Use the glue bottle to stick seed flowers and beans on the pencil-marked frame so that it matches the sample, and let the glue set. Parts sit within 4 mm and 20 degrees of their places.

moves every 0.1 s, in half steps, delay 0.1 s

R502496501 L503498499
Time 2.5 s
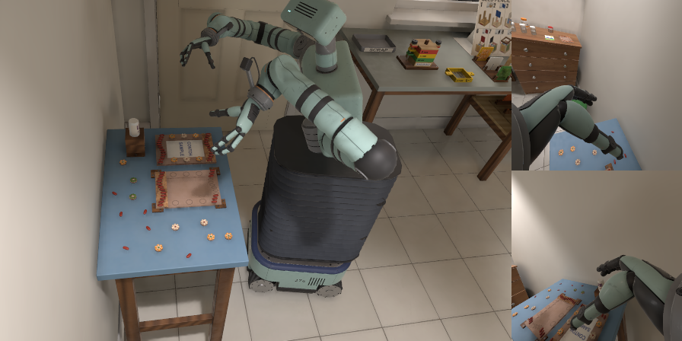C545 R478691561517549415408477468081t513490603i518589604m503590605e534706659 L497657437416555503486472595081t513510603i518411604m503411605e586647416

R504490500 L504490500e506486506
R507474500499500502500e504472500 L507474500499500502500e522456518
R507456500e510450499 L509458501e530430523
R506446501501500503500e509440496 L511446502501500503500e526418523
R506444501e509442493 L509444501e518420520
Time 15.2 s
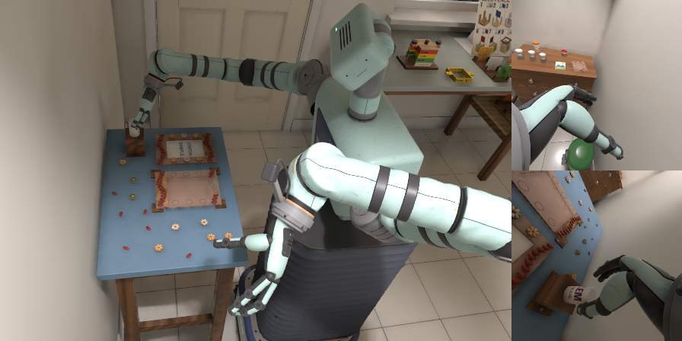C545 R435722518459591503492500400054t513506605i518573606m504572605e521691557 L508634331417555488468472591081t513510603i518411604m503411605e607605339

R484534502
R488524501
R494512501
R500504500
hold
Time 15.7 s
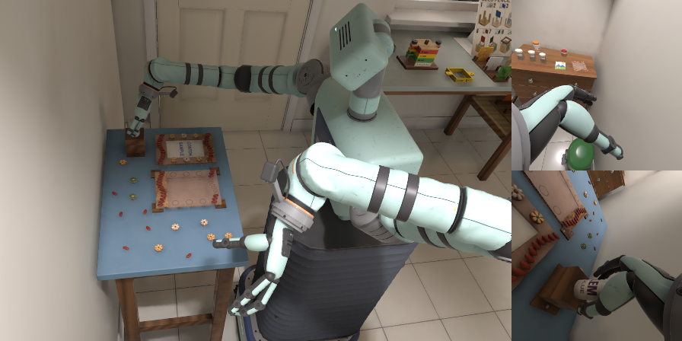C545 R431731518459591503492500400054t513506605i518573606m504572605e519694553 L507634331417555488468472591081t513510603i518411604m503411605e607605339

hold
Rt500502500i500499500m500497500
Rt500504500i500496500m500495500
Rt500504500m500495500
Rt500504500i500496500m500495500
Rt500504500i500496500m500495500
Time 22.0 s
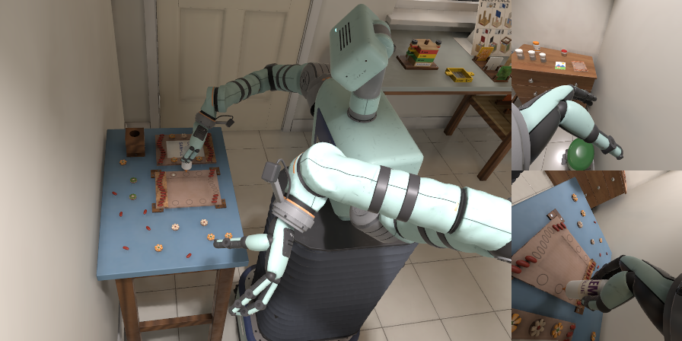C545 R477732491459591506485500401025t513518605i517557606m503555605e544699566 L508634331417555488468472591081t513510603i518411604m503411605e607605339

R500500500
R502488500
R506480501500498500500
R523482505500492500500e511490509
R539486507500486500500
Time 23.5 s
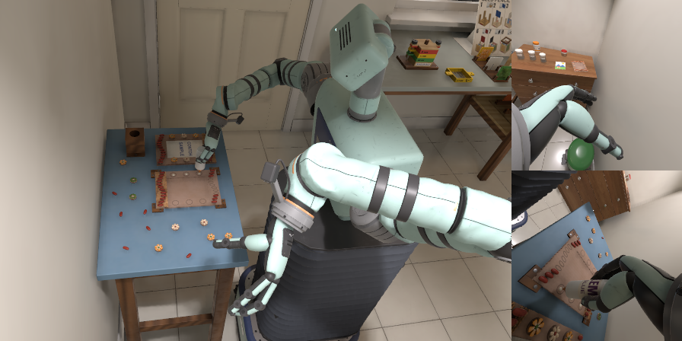C545 R488731493458591501499501400025t513518605i517557606m503555605e550694572 L507634331417555488468472591081t513510603i518411604m503411605e607605339

R538494477500486500500
R538498477500484500500
R530500484500488500500
R519502490500494500500
R509502495
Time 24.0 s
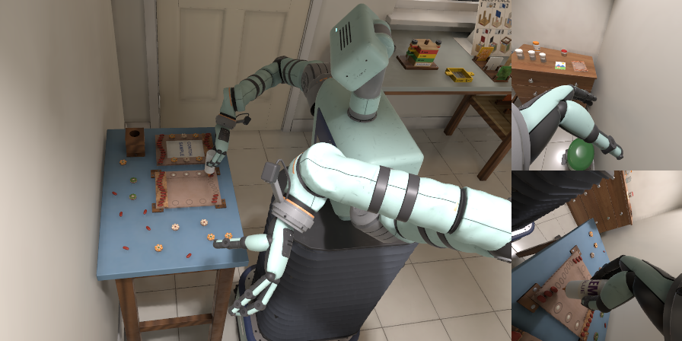C545 R497730488458591496511501401025t513518605i517557606m503555605e551694572 L508634331417555488468472591081t513510603i518411604m503411605e607605339

hold
hold
hold
hold
R502504502498498500500e508510497
R504512504
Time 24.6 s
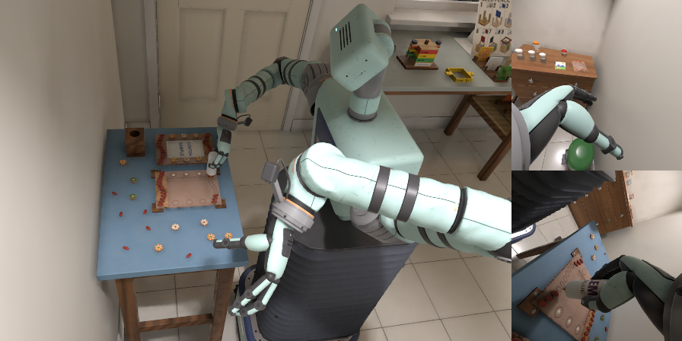C545 R497731487458591495512500401025t513518605i517557606m503555605e552695572 L507634331417555488468472591081t513510603i518411604m503411605e607605339

R504508502
hold
R502488500
R502482500500498500500
R503486490500492500500
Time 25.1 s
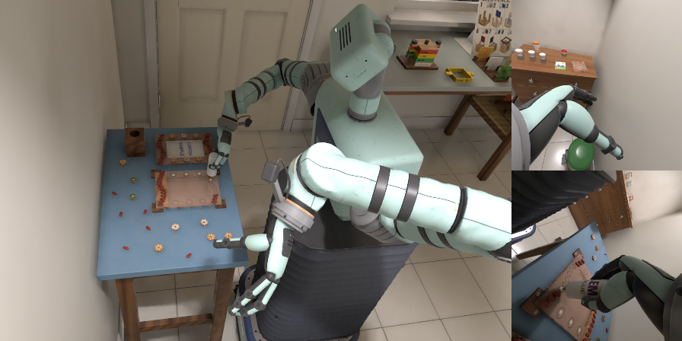C545 R498731488459591495512500401025t513518605i517557606m503555605e552695572 L508634331417555488468472591081t513510603i518411604m503411605e607605339

R504494481500488500500
R504504485
R504512496
R504508500
Rt500517496i500487496m501495499
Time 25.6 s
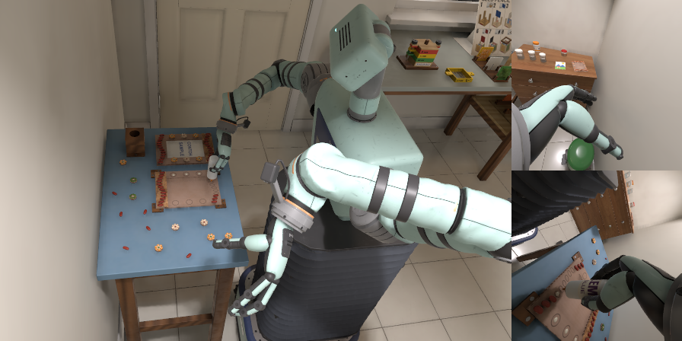C545 R498733485459591493518500402025t513518605i517557606m503555605e550696571 L507634331417555488468472591081t513510603i518411604m503411605e607605339

R502488500
R502482498500498500500
R505486489500492500500
R510494483500488500500
R509504487
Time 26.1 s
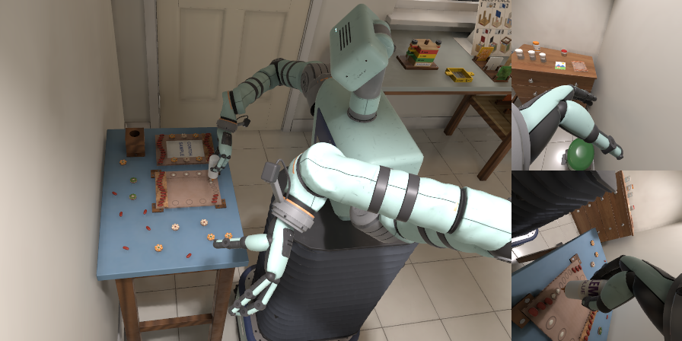C545 R499731483460591491523500403025t512518604i518557606m504556606e548695570 L507634331417555488468472591081t513510603i518411604m503411605e607605339

R505512495
R502508500t503517496i499488496
hold
R502490500
R502482498500498500500
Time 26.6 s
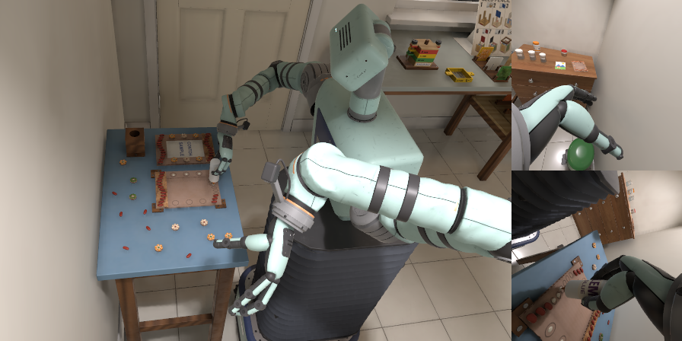C545 R500732482460591490523500403025t513518605i517557605m504555606e548696570 L508634331417555488468472591081t513510603i518411604m503411605e607605339

R507484489500492500500
R512494482500488500500
R511506489e501516490
R505512495e509518493
R504508500
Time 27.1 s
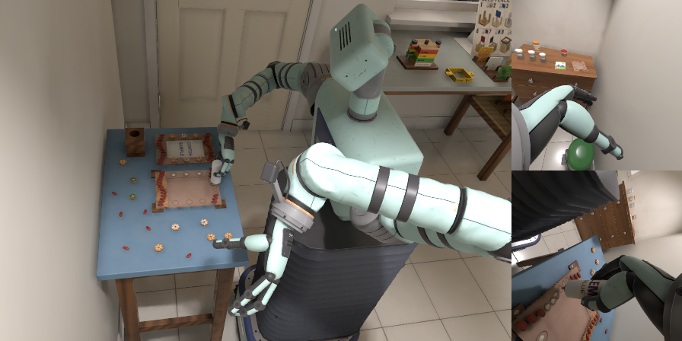C545 R501732479461591488529500404025t513518605i517557605m504555606e546697568 L507634331417555488468472591081t513510603i518411604m503411605e607605339

R502500502
R502488500
R502482498500498500500
R505486489500492502500
R510494483500488500500
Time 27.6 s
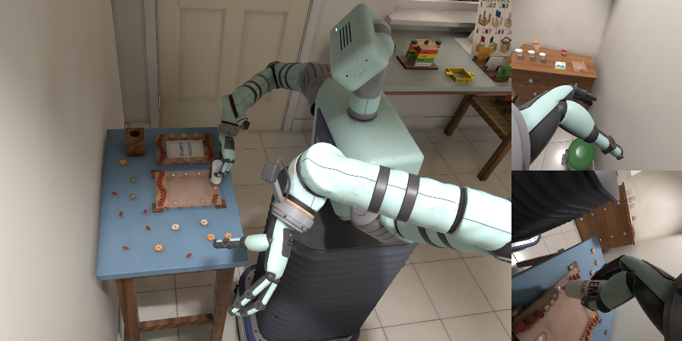C545 R502731478460591487532500405025t513518605i517557605m504555606e545697568 L508634331417555488468472591081t513510603i518411604m503411605e607605339

R509504487500492500500
R504512496
R504508500
hold
R502488500
